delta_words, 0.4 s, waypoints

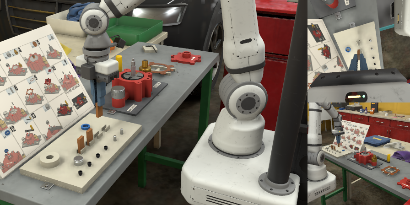R -144 456 939, -1 100 -1, 83 0 -56, 7. Camera 558, 1 44 90, 100 -1 0

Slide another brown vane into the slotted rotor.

R right 21 up 26 away 116 cw 29 close 7
